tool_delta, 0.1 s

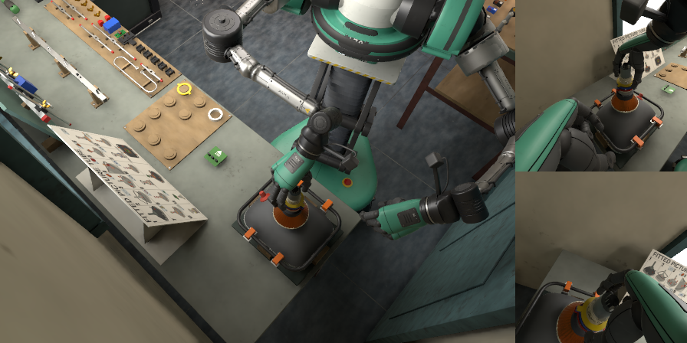R 83 901 378, 8 99 -12, -81 0 -58, 58, tips 14 10 125, 24 83 126, 6 83 125, -10 40 66, -22 39 59. L 270 887 337, -21 88 43, 89 -1 45, 21, tips 15 -21 125, 15 -72 125, 6 -43 74, -10 -40 66, -21 -39 60. Base. Camera 1152, 0 90 44, 100 0 0

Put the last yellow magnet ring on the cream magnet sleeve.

R488501485500500498501t500500500i500500500m500500500r500500500l500500499 L500500500500500500499t500500500i500500500m500500499r500500500l500500500 B500500500
